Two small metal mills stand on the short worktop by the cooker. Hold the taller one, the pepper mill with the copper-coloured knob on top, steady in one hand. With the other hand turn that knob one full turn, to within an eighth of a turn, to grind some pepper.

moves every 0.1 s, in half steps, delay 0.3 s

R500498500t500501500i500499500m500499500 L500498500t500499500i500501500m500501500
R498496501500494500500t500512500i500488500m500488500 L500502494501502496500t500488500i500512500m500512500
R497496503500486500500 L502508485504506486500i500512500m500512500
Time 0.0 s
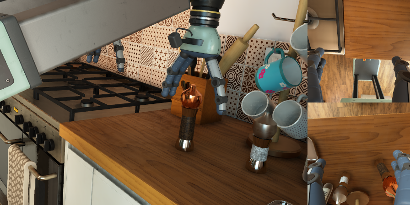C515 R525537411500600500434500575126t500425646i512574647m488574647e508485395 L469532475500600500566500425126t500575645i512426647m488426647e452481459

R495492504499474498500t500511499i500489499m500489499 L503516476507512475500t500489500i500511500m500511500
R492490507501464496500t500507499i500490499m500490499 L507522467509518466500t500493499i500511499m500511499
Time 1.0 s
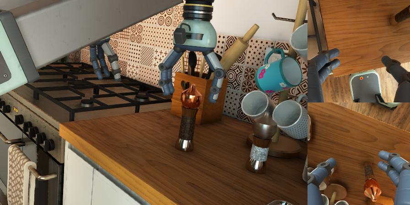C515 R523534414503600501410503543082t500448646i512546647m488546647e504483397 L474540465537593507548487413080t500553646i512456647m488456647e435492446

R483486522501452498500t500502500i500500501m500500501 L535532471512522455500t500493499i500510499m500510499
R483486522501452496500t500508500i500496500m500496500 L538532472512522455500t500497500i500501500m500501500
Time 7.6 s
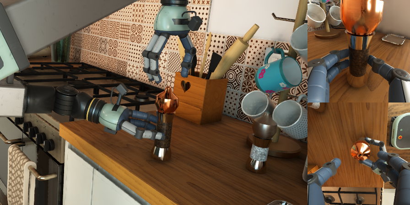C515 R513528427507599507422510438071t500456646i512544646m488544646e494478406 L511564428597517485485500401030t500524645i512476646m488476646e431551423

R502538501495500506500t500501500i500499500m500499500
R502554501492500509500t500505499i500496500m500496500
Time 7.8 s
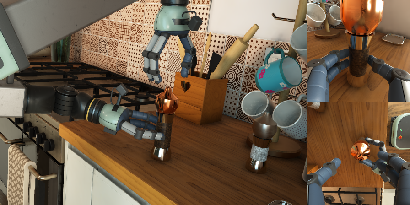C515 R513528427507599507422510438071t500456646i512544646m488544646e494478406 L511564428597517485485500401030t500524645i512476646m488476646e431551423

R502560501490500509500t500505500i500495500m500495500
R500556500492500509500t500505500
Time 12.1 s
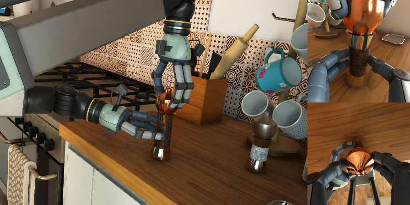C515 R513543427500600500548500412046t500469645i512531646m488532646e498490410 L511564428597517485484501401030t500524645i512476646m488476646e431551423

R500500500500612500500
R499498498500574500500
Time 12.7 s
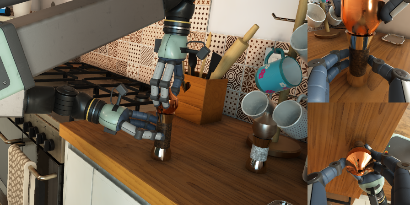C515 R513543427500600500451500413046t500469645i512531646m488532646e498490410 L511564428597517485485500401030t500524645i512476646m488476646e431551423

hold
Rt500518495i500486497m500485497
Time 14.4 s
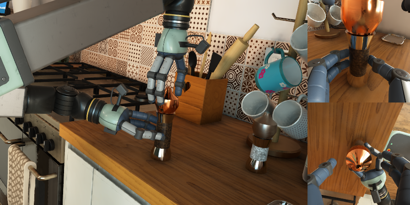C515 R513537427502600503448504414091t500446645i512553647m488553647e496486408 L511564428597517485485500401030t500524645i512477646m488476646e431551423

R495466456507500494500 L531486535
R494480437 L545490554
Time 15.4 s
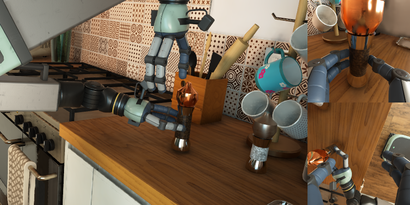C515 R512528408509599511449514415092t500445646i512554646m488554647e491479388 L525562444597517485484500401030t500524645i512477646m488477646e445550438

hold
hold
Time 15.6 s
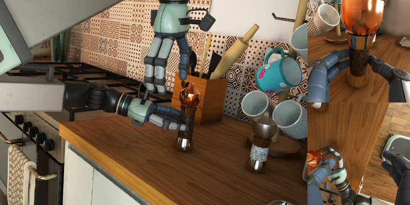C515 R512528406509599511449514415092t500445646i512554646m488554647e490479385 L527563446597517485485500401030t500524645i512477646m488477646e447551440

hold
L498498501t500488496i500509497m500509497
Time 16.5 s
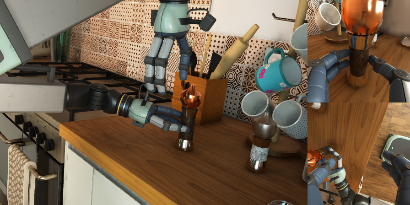C515 R512528405509599510449513415092t500445646i512554646m488554647e491479384 L527564447597517486485500401036t500527646i512474646m488474646e447551441

Lt500511500i500489500m500489500
Lt500523500i500477500m500477500
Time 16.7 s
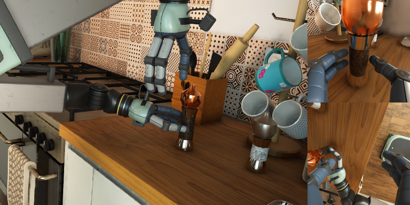C515 R512528405509599510449514415092t500445646i512554646m488554647e491479384 L527564447597517486485500401043t500530646i512471646m488471646e447551441

L494498500t500522500i500478500m500478500
L484496503
L470494505
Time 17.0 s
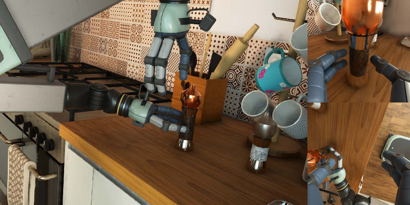C515 R512528405509599510449513415092t500445646i512554646m488554647e491479384 L527564447597517486485500401048t500533646i512468646m488468646e447551441

L458490506
L446486507
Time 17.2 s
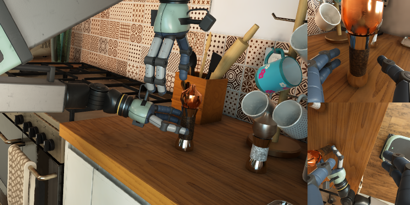C515 R512528405509599510449513415092t500445646i512554646m488554647e491479384 L527564447597517485485500401080t500550646i512452647m488452647e447551441

L436484510
L429478512
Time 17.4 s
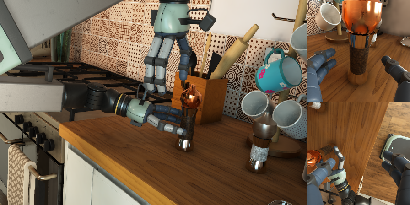C515 R512528405509599510449513415092t500445646i512554646m488554647e491479384 L524563447597517486485500401091t500555646i512447647m488447646e444551441

L427474513
L429470512
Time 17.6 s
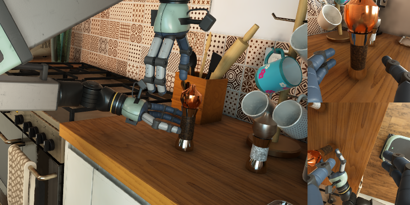C515 R512528405509599510449513415092t500445646i512554646m488554647e491479384 L521563447597517486485500401091t500555646i512447646m488446646e442550441

L432466509
L440466509
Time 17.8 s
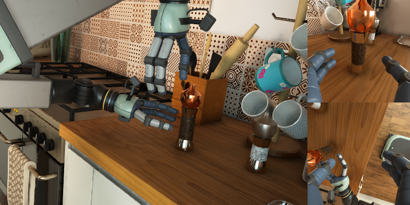C515 R512528405509599510449513415092t500445646i512554646m488554647e491479384 L516561448597517486485500401092t500555646i512446646m488446646e437549441

L450468506
L464476506
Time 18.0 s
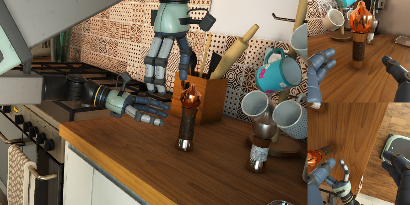C515 R512528405509599510449513415092t500445646i512554646m488554647e491479384 L510559449597517486485500401092t500555646i512446646m488446646e432547441

hold
hold
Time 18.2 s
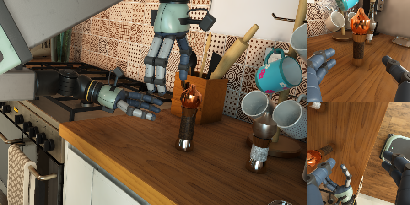C515 R512528405509599510449513415092t500445646i512554646m488554647e491479384 L505556450597517486485500401092t500555646i512446646m488446646e427545442

L498496501
hold
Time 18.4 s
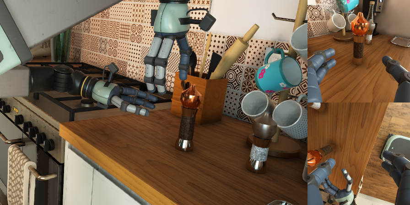C515 R512528405509599510449513415092t500445646i512554646m488554647e491479384 L501554450597517486485500401092t500555646i512446646m488446646e424543442

hold
hold
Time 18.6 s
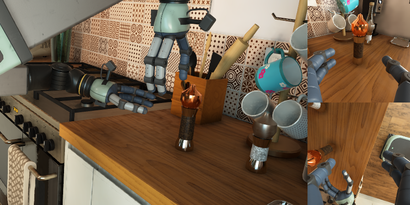C515 R512528405509599510449514415092t500445646i512554646m488554647e491479384 L500554451597517486485500401092t500555646i512446646m488446646e423543442

hold
hold
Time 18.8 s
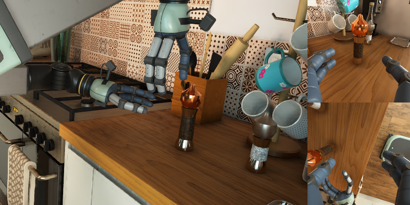C515 R512528405509599510449513415092t500445646i512554646m488554647e491479384 L500554451597517486485500401092t500555646i512446646m488446646e423543442

hold
hold
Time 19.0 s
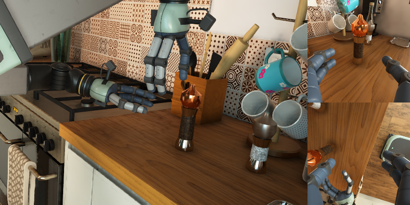C515 R512528405509599510449514415092t500445646i512554646m488554647e491479384 L500554451597517486485500401092t500555646i512446646m488446646e423543442

hold
hold
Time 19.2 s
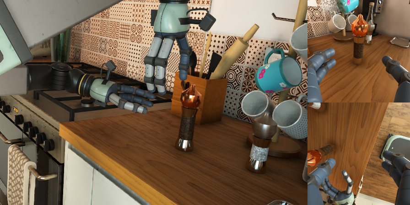C515 R512528405509599510449514415092t500445646i512554646m488554647e491479384 L500554451597517486485500401092t500555646i512446646m488446646e423543442

hold
hold
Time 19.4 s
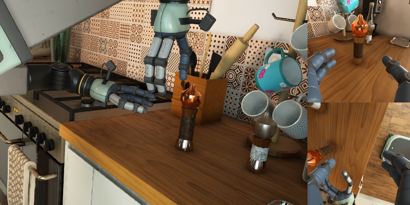C515 R512528405509599510449514415092t500445646i512554646m488554647e491479384 L500554451597517486485500401092t500555646i512446646m488446646e423543442

done
